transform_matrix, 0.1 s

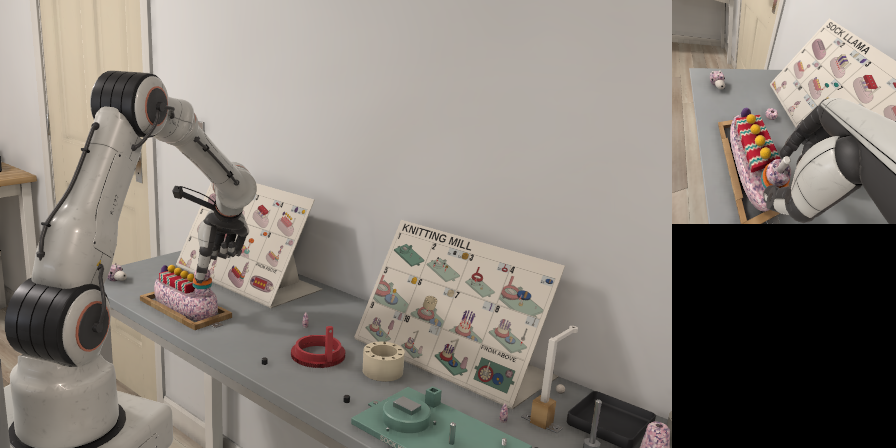R 695 167 947, -13 24 -96, 91 42 -2, 29, tips 21 32 177, 21 101 178, 9 62 105, -14 57 91, -30 55 84. Base. Camera -669 -732 1552, 89 36 -29, 39 -92 3
matrix: -0.400 0.908 -0.126 0.695 0.877 0.419 0.237 0.167 0.268 -0.016 -0.963 0.947; gripper: 0.029; thumb: 0.021 0.032 0.177; index: 0.021 0.101 0.178; middle: 0.009 0.062 0.105; ring: -0.014 0.057 0.091; little: -0.030 0.055 0.084
base: 0.000 0.000 0.000

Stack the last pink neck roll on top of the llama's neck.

matrix: -0.399 0.908 -0.126 0.695 0.877 0.419 0.237 0.167 0.268 -0.016 -0.963 0.948; thumb: 0.022 0.031 0.177; index: 0.021 0.102 0.178; middle: 0.009 0.062 0.106; ring: -0.014 0.057 0.093; little: -0.030 0.056 0.084
